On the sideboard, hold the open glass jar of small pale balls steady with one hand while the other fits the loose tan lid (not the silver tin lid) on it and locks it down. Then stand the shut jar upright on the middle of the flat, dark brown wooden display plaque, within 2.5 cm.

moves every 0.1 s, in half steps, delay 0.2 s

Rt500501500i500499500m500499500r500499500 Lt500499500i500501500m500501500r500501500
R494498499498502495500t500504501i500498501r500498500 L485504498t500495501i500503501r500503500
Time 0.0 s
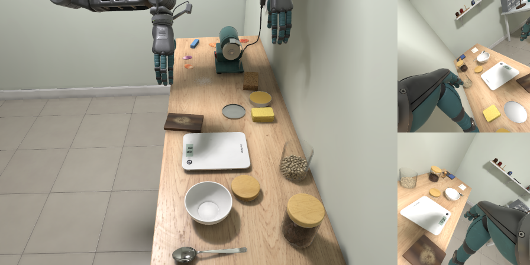C542 R471619453499600500499500400096t515488623i521606624m504606625r487607622e386573509 L555598473500600499501501600096t515512623i521394624m504394625r487393622e555562588

R484494500496506486500t500516504i500492503m500495501r500498500 L462510499t500484504i500509503m500505501
R468490500494512478500t500501500i500499500m500498500 L430518498t500499500i500501500m500502500e470512500
R458490502492516473500 L408526497e481508497
R454488500492516468500t500493498 L395530495t500507498i500496499e483510493
R454486500492516466500 L392530497e491512488
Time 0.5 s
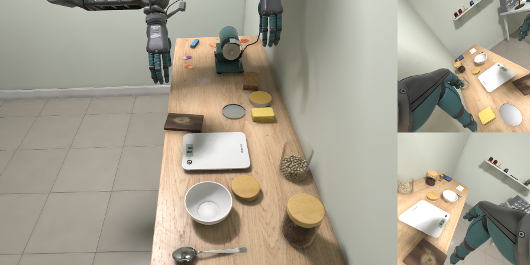C542 R467618452512599496491497400093t515493624i521599626m504603626r488604622e378572514 L543601473500600499501501600094t515507624i521399625m504397626r487396622e551564587

R453486499490518465500 L392530497e482518483
R454488500490518465500 L395528496e486520476
R456488501492518466500 L393528495e491522467
R454488500492518466500 L392530497e492524461
R456488501491518467500 L392530497e489526457
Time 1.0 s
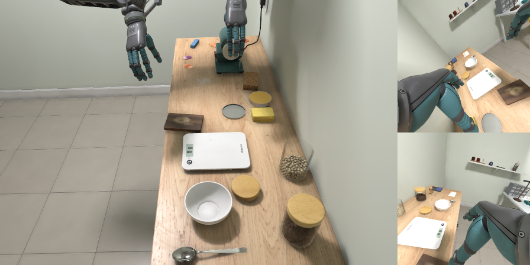C542 R456614452539591484475494403096t515490624i521599626m504604625r487604622e362568526 L516609472500600499501501600096t515510624i521397625m504396625r487396622e548568583

R453488502491518467500 L392530497e489528450
R456488501490518465500 L395530496e483528445
R456490501490518465500 L395528496e485530437
R456490501491516467500 L395528496502502501500e492530424
R459490500491516467500 L397528496e496530413
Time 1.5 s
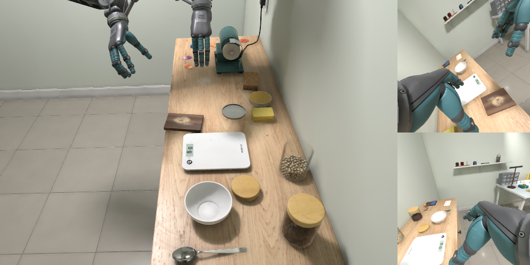C542 R446610452560574469459496409096t515490624i521599626m504604625r487604622e352561539 L490616472500600499501501600096t515510624i521397625m504396625r487396622e544575570

R466490499493514471500 L415524496e494524419
R474496502496512479500 L436518499500500500500e496516436
R485496498495506488500 L463510500e499508461
hold
R500500500
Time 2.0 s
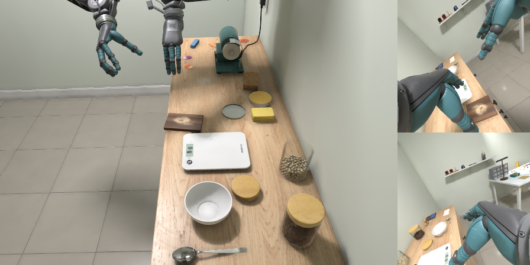C542 R439608451570558459449500414096t515490624i521599626m504604625r487604622e350558548 L471622472500600500501500600096t515510624i521397625m504396625r487396622e543580553

hold
hold
hold
B504500505
B512500512
B521500521
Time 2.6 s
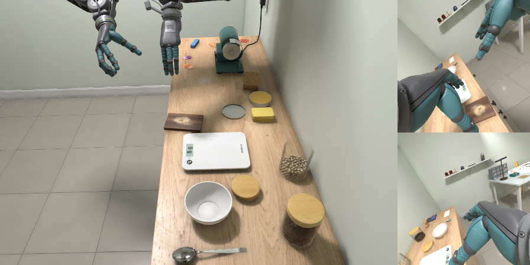C542 R439608451571557459450500414096t515490624i521599626m504604625r487604622e350559548 L471622472500600500501500600096t515510624i521397625m504396625r487396622e543580553

B530500529
B538500537
B546499545
B552497551
B559494557
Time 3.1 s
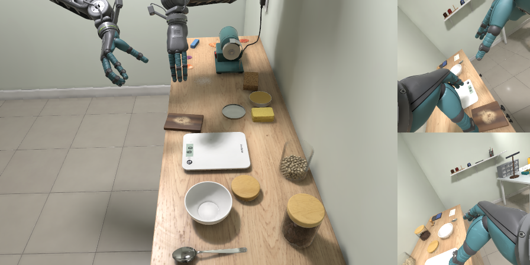C542 R450608433575557466459500409096t515490624i521599626m504604625r487604622e351559520 L479622457500600500490500600096t515510624i521397625m504396625r487396622e542580545

B564491562
B569488566
B571485569
B573481571
B572476572
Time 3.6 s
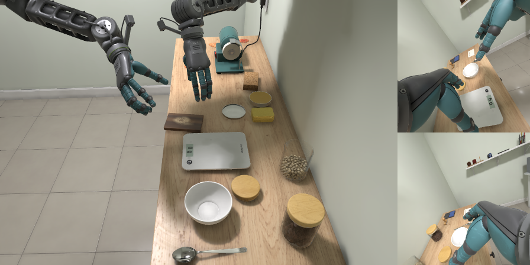C542 R470608402580557481477499403096t515490624i521599626m504604625r487604622e355559475 L494622431500600500471500596096t515510624i521397625m504396625r487396622e539580532

B571473571
B568470570
B564468568
B559467565
B554467561
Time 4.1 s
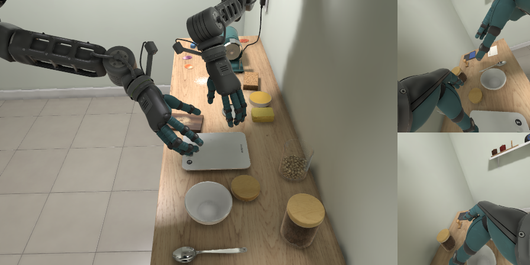C542 R498608365582557503504499400096t515490624i521599626m504604625r487604622e370559398 L513622399500600500447500585096t515510624i521397625m504396625r487396622e530580506

B547468555
B539470549
B532473542
B526477535
B520482527
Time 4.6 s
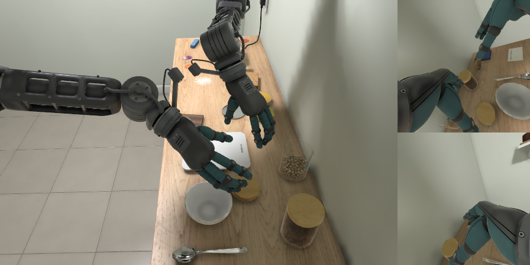C542 R516608344580557519523499403096t515490624i521599626m504604625r487604622e385559353 L525622381500600500432500573096t515510624i521397625m504396625r487396622e521580489

B513488518
B506494510
hold
hold
hold
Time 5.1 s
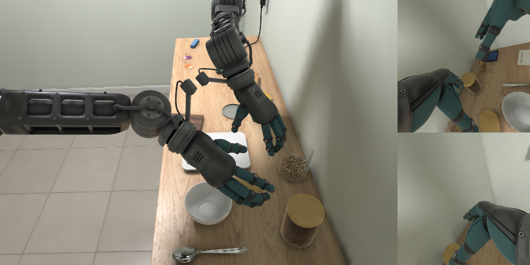C542 R521608339578557523529499404096t515490624i521599626m504604625r487604622e390559340 L528622376500600500428500569096t515510624i521397625m504396625r487396622e518580484

hold
hold
R500504500 L500504500
R500516500e500516500 L500516500e500516500
R500530500e500532500 L500530500e500532500
R500544500e500544500 L500546500e500544500
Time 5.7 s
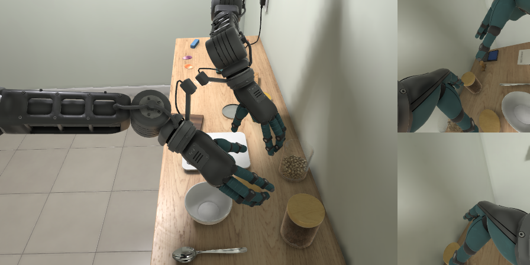C542 R521608339578557523529499404096t515490624i521599626m504604625r487604622e390559341 L528622376500600500428500569096t515510624i521397625m504396625r487396622e518581484

R500554500e502548505 L500554500e500544500
R500556500e502548505 L500556500e500544500
R499550502e501546503 L500548500e500544500
R500542500e500544500 L500542500e500544500
R500542500e500544500 L500542500e500544500
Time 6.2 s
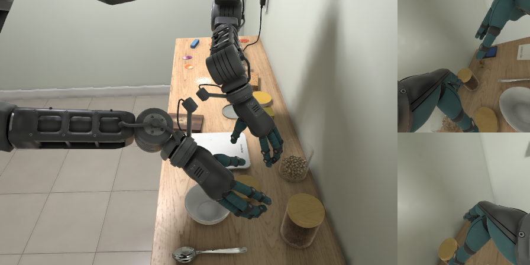C542 R521620339579557523529500404096t515490624i521599626m504604625r487604622e390571341 L528634376500600500428500569096t515510624i521397625m504396625r487396622e518592484

R500540500e499544497 L500542500e500544500
R500542500e499544497 L500542500e500544500
R501544498e501544498 L500542500e500546500
R500546500e500546500 L500544500e500544500
R500540500e499542497 L500540500e500544500
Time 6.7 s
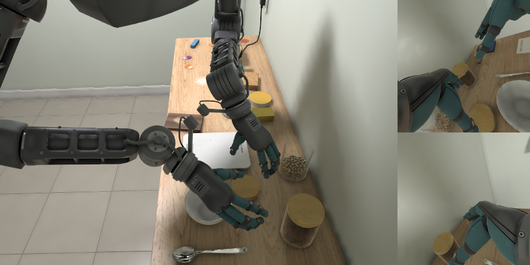C542 R521630339579557523529500404096t515490624i521599626m504604625r487604622e390580341 L528644376500600500428500569096t515510624i521397625m504396625r487396622e518601484

R500528500e498536495 L500528500e500542500
L500512500
hold
hold
hold
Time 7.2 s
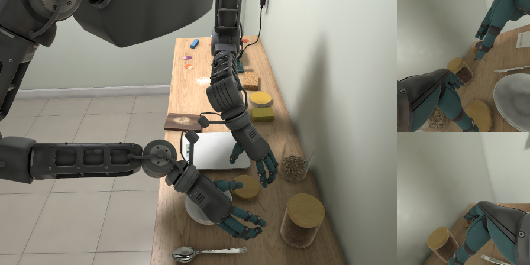C542 R521638339579557523529500404096t515490624i521599626m504604625r487604622e390589340 L528652376500600500428500569096t515510624i521397625m504396625r487396622e518611484

hold
L500504500
L501520507
L502540517
L501564519500502500500
L501580514
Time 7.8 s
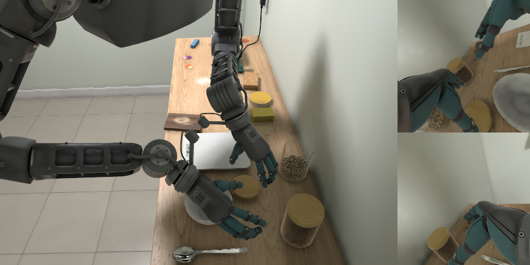C542 R521638339579557523529499404096t515490624i521599626m504604625r487604622e390589340 L528654377500600500428500569096t515510624i521397625m504396625r487396622e518610486

L499580506500502500500
L499568502
L500546500
L500530500
L500514500
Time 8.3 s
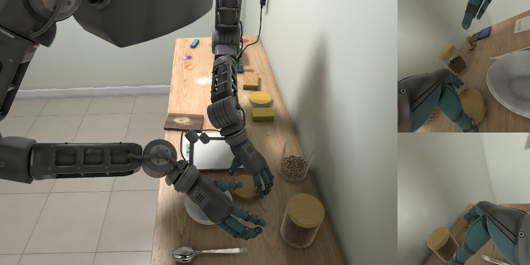C542 R521638339578557523529500404096t515490624i521599626m504604625r487604622e390589340 L528672379500600500429500570096t515510624i521397625m504396625r487396622e518610487

hold
hold
hold
L500502500t500486501i500511500m500512500r500512500
L500504500
Lt500488500i500511500m500512500r500512500
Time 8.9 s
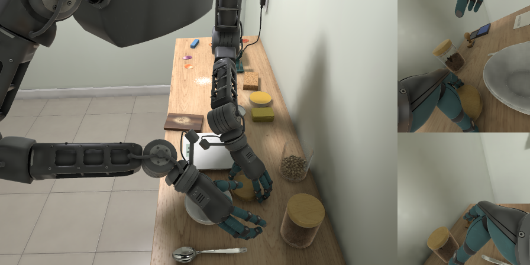C542 R521638339579557523529500404096t515490624i521599626m504604625r487604622e390589340 L528674379500600500429500570093t515507624i521399626m504399625r487399622e518610486

Lt500501500i500499500m500503500r500506500
Lt501480501i499510502m500505500r500502500
Lt502457496i499522500m500511499
Lt504441488i499533498m500517499
L500498500m501518498
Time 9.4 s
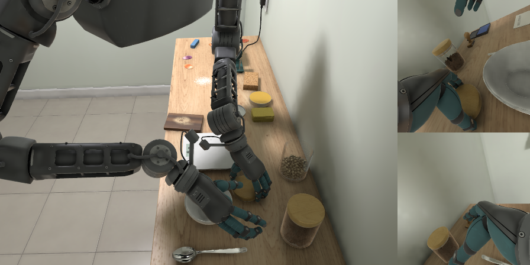C542 R521638339579557523529500404096t515490624i521599626m504604625r487604622e390589340 L528675379500600500429500570078t515499625i521406626m504406625r488410622e518610486

L500486500t504444487i499535497m501520498r500501500
L500468500500502500500e510498506
L500440500500506500500e515498510
L503416499500510500500t504445486e518496512
L503400499500518500500e526496515
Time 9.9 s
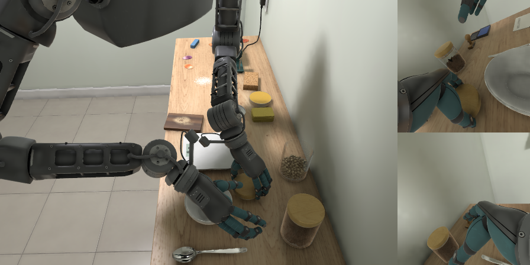C542 R521638339579557523529500404096t515490624i521599626m504604625r487604622e390589340 L528669379500600500430500571076t515497625i521406626m504406625r488410622e520610487

R500500504 L505394503500526500500
R508506523 L521396512500532500500
R516514545 L542408523500532500500
R526524572 L568436538500532500500
R532528591500502500500e531550563 L584462547500532500500
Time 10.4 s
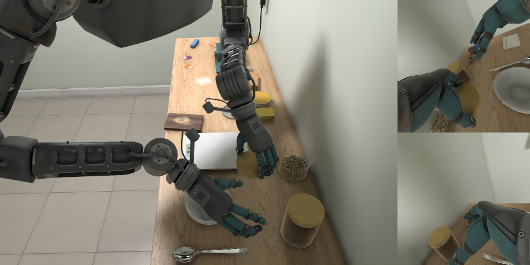C542 R523639343578558523529500404096t515490624i521599626m504604625r487604622e391592343 L532644381500600500447500585076t515497625i521406626m504406625r487410622e530608492

R534532599e537550569 L592486553500532500500
R536530600e538546571 L588500551500530500500
R534532599e539540574 L570506539500522500500
R535534597e543536574 L547506526500514500500
R538538592500502500500e549532573 L523504513
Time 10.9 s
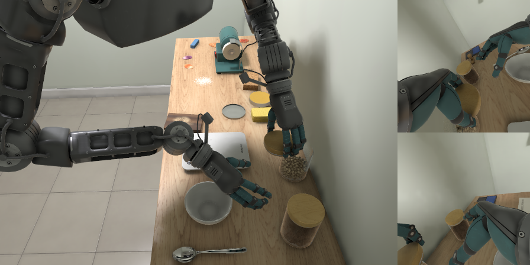C542 R531647367579557523528500404096t515490624i521599626m504604625r487604622e400603361 L553639393501600500470500595076t515497625i521406626m504406625r487410622e553594507

R544542586e556528568
R552550575e564524558
R556554556e568520547
R548548533e559516530
R534536517
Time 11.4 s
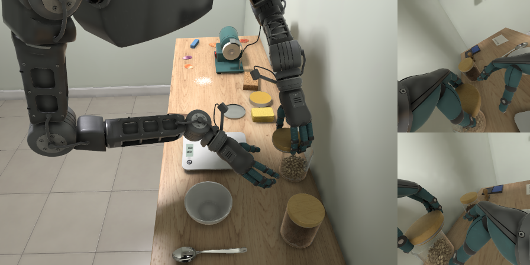C542 R543658387579557522527499404096t515490624i521599626m504604625r487604622e414610376 L555640394500600500473500596076t515497625i521406626m504406625r487410622e555591508

R516520504502500501500
hold
hold
L500500500500502500500
R500500500
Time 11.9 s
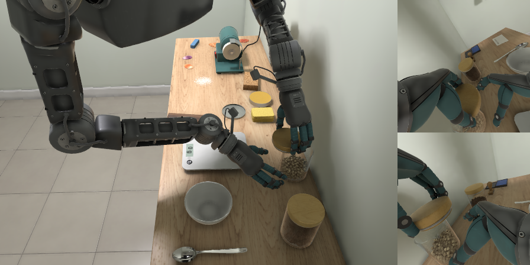C542 R548663389579557522527500404096t515490624i521599626m504604625r487604622e420611379 L555640394500600500473500596076t515497625i521406626m504406625r487410622e555591508

hold
R506502506 L500498500500498500500
R515504515 L502496501500494500500
R532508525 L503494499500488500500
R549510527 L504490500502482501500
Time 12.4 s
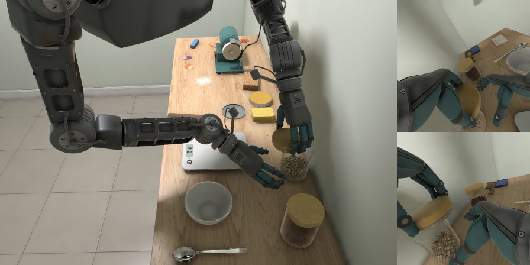C542 R549664390579557522527500404096t515490624i521599626m504604625r487604622e421612380 L555639394500600500472500596076t515497625i521406626m504406625r487410622e555591508

R562510525 L504486500500480500500
R566508521 L504486500500480500500
R557508518e561500509 L503490499500484500500
R540506511e549498498 L503494499500490500500
R522504505e529498493 L503496499
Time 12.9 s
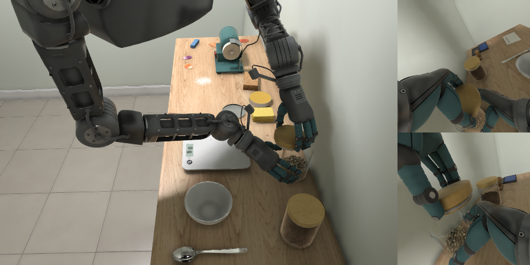C542 R563666396579557522527500404096t515490624i521599626m504604625r487604622e436612385 L556637394500600500458500591076t515497625i521406626m504406625r487410622e551595507

R510502503500500500500i500505499e514500496 L500498500500498500500
Ri500506498
hold
Ri500501500
Rt500508501i500492501m500494500r500494500
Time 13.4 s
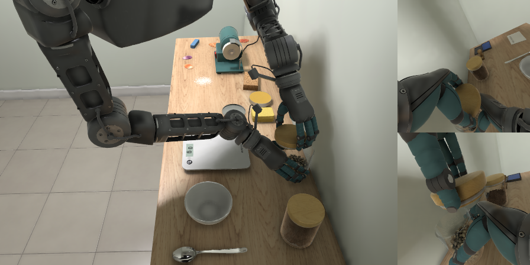C542 R566667396579557522527500404096t515490624i521605624m504604625r487604622e440612384 L557636394500600500456500590076t515497625i521406626m504406625r487410622e550595507

Rt500514501i500485501m500488500r500488500
R497500501t500513500i500489500m500488500r500488500
Rt500499500i500506498m500488500r500488500
Rt500509501i500501501m500499500r500499500
Rt502532500i500487503m500493500
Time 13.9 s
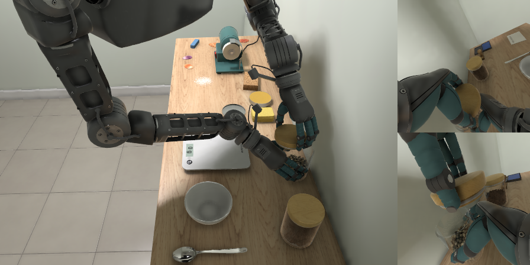C542 R566667397579557522527500404081t515498624i521596625m504593625r488591622e440612384 L557636394500600500456500590076t515497625i521406626m504406625r487410622e550595507

Rt503555492i499470502m500489499
Rt504557488i499469500m500483498
Rt504556487i499469499m500481498r500499500
hold
R498500499m501480498r500492500
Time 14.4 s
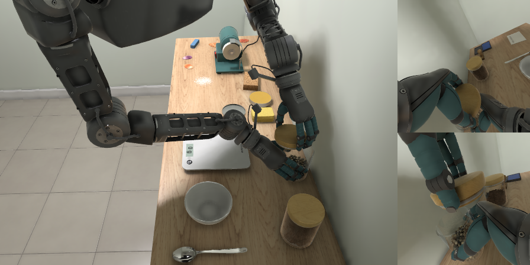C542 R565667397579557522527500404077t515503625i520595626m504594625r487593622e439612384 L557636394500600500456500590076t515497625i521406626m504406625r487410622e550595507

R492500498
R483500497 L500502500
R470500500t503554487r501492500 L498510503t503445487
R462500499 L498520508
R459500500r501494500 L497534514
R462500499 L497540517r500508500
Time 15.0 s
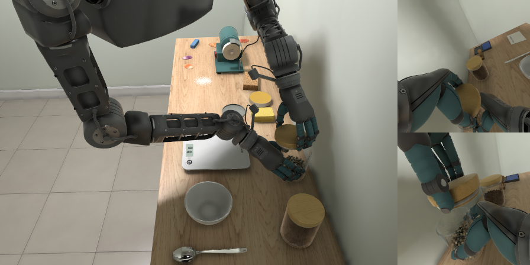C542 R563666396579557522527500404077t516503625i520595626m504594625r487591622e437612383 L557637394500600500456500590076t515497625i521406626m504406625r487410622e550595507

R470500500 L497534514
R479500500 L497522510
L498510503
R496500500 L499504502
Lr501505500
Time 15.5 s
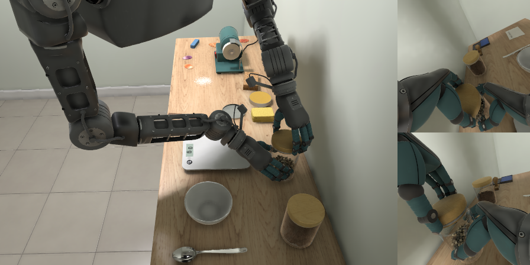C542 R554667396579557522527500404077t516503625i520595626m504594625r488591621e429612382 L556645398500600500456500590076t515497625i521406626m504406625r487412622e548593511

hold
L500500500
hold
L501504498
L498510495
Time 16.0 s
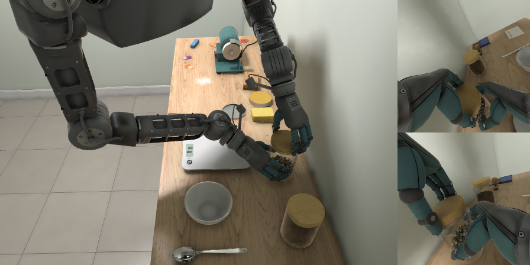C542 R554667397579557522527500404077t516503625i520595626m504594625r488591621e429612382 L556645398500600500456500590076t515497625i521406626m504406625r487412622e548593511

L497514494
Rt501554487i500469500 L497516496
L499516497
L500518500
L500514500
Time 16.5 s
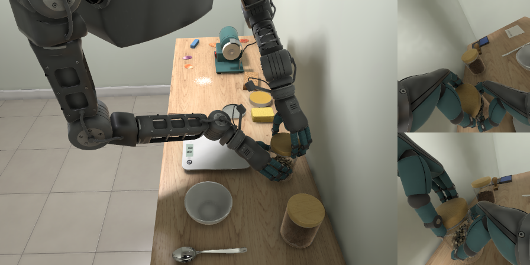C542 R554667396579558522527500404077t515503625i521595626m504594625r488591621e429612382 L556648397500600500456500590076t515497625i521406626m504406625r487412622e547595510

hold
hold
L500500500
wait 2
L499504502
L499508502
L499510502
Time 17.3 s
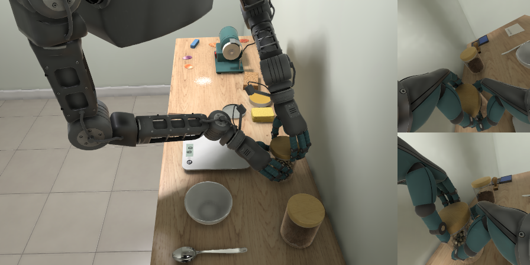C542 R554667396579557522527500404077t515503625i521595626m504594625r488592621e429612382 L556650397500600500456500590076t515497625i521406626m504406625r487412622e546595510

L498512503
L497516505
L496520507
L495524509
L495526509
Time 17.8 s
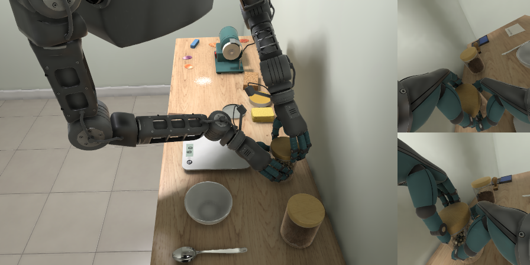C542 R554667396579557522527500404077t515503625i521595626m504595625r488592621e429612382 L556651396501600499456501590076t515497625i521406626m504406625r487412622e546595510

L496528511t504444486i499534497m500519498r501506500
R497500501500500500500 L498500503502500501500
hold
hold
hold
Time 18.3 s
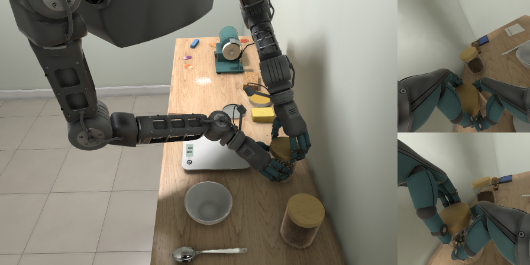C542 R554667396579557522527501404077t515503625i521595626m504594625r488592621e429612382 L556651397500600499456501590076t515497625i521406626m503406625r487412622e546595510

hold
R500500500
L501500503
L500498504502500501500
hold
hold
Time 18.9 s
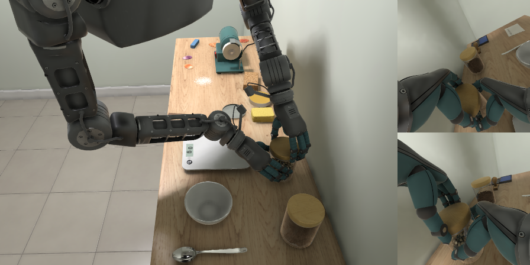C542 R554667396579558522527500404077t515503625i521595626m504594625r488592621e429612382 L556651397500600499456501590076t516497625i522406626m503406625r487412622e546595510

hold
Lt501462495i499522500m501513499r500504500
L502500501t500491500i500505500m500503500r500501500
Lt500502500i500499500m500499500r500498500
Lt500504500i500497500m500497500r500496500
Rt503554487 Lt499507500i500495500m500494500r500491500
Lt499511499i499492499m500491500r500487500
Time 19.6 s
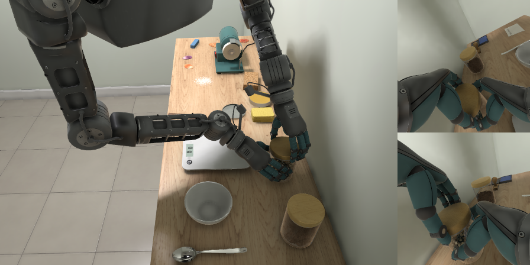C542 R554667396579558522527500404077t515503625i521595626m504594625r488592621e429612382 L556651397500600499456500590080t516499625i522403625m504404625r487411622e546595510

Lt499508499i499493499
L500496500i499496499m500497500r500493500
L500472500i500501501m500501500
L499446497
L496416486
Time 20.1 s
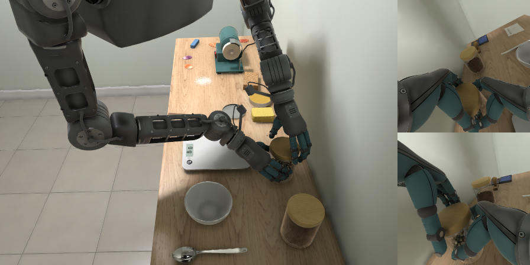C542 R554667396579558522526500404077t515503625i521595626m504594625r488592621e429612382 L556649397500600500456500590096t515509624i521395624m504395625r487396622e547594510

R499496502 L490402472
R493478505 L483404447
R485454510500498500500 L476420432
R466436525500492500500 L477444435
R446432539500484500500t506554488r500493501 L485464453
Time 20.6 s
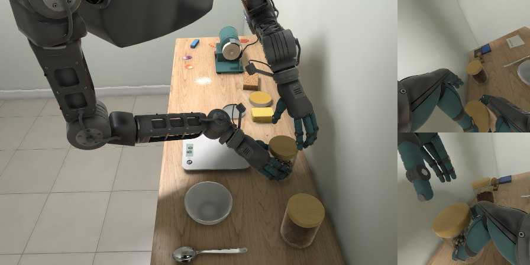C542 R553664397579558522527500404077t513503625i521595626m504594625r488592621e428612382 L554630390500600500456500590096t515509624i521396625m504396625r487396622e549597504

R428452556500476500500e427486475 L492484477
R420470561501472498500r500491500e432484467
R418488562501472498500e434482466
R417494564501472498500
R417498564500472500500r500495500
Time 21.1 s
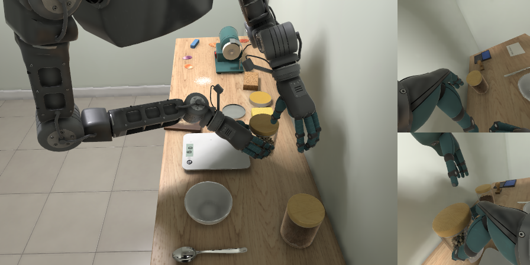C542 R536653411573558537545501411077t515503625i521595626m504594625r487591622e409609377 L551623382500600500456500590096t515509624i521396625m504396625r487396622e549603490

R417498564500470500500
R417498564501470498500e455478470
R417498564501472498500e460478469
R417498564500472500500
R418498565500472500500
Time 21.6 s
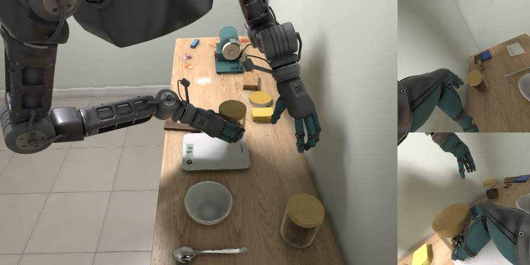C542 R514653427562557554565500424077t515503625i521595626m504594625r487591622e397603371 L551623382500600500456500590096t515509624i521396625m504396625r487396622e549603490

R418498565500470500500
R418498565500472500500
R417500564500472500500e478484481
R417504564501472498500
R421516559501480498500
